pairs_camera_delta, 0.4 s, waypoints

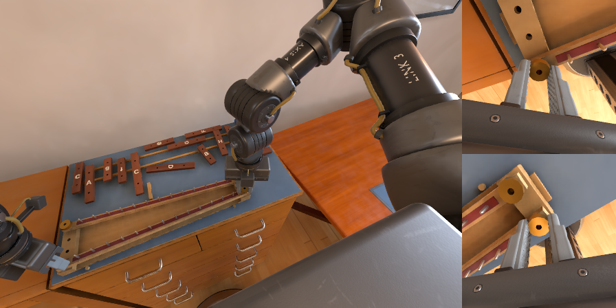R 40 99 589, 0 65 76, 100 2 -1, 22. L -399 249 460, 0 65 76, 98 17 -14, 22. Base. Camera 1523, 0 -65 -76

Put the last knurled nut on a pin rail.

R: position x=+1 y=+0 z=+2 rotation rx=-0.3 ry=+36.5 rz=+41.7 grip=-22 | L: position x=-1 y=-1 z=+2 rotation rx=+0.0 ry=+36.1 rz=+42.5 grip=-22
